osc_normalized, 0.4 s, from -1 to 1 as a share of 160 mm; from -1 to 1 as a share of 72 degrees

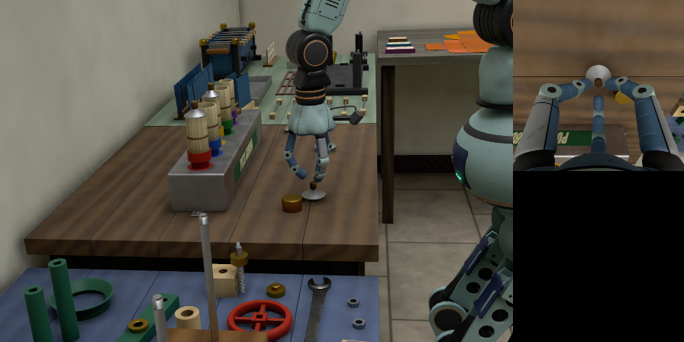R 376 154 859, 0 0 -100, 50 87 0, 25, tips 0 -21 146, 18 10 146, -18 10 146. Base. Camera 252 1434 1352, 17 -92 -35, -98 -16 -6

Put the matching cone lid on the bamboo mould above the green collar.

[-0.005, -0.002, -0.110, 0.000, 0.000, 0.000, 0.64, 0.000, 0.000, 0.000, 0.000, 0.000, 0.000, 0.000, 0.000, 0.000, 0.000, 0.000, 0.000]
